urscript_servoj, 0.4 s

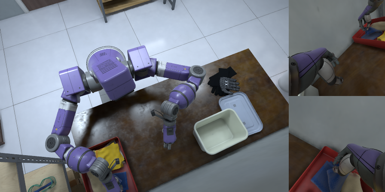R joints 109 38 -61 94 52 -79 49, 652 -133 83, 2 9 -100, 100 3 2, 4, tips 16 39 123, 23 57 125, 6 59 125, -10 44 56. L joints 120 65 -66 127 67 -76 48, 519 185 143, 10 -3 -99, -96 25 -11, 44, tips 15 -17 124, 24 -76 125, 7 -76 125, -10 -40 66. Torso joints 262. Base. Camera 611 31 1200, -33 11 -94, 33 94 0
servoj([1.9066, 0.6619, -1.0639, 1.6468, 0.9055, -1.3849, 0.8588]) # right
rq_move(244) # right
set_thumb([0.016, 0.039, 0.123]) # right
set_index([0.023, 0.057, 0.125]) # right
set_middle([0.006, 0.059, 0.125]) # right
set_ring([-0.010, 0.044, 0.056]) # right
servoj([2.0882, 1.1341, -1.1533, 2.2221, 1.1711, -1.3307, 0.8324]) # left
rq_move(139) # left
set_thumb([0.015, -0.017, 0.124]) # left
set_index([0.024, -0.076, 0.125]) # left
set_middle([0.007, -0.076, 0.125]) # left
set_ring([-0.010, -0.040, 0.066]) # left
set_torso([0.262])
set_base([0.000, 0.000, 0.0000])

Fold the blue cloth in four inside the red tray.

servoj([1.9029, 0.6546, -1.0676, 1.6495, 0.8909, -1.3891, 0.8797]) # right
rq_move(255) # right
set_thumb([0.017, 0.050, 0.119]) # right
set_index([0.022, 0.052, 0.123]) # right
set_middle([0.006, 0.054, 0.123]) # right
set_ring([-0.010, 0.043, 0.056]) # right
rq_move(138) # left
set_thumb([0.015, -0.018, 0.124]) # left
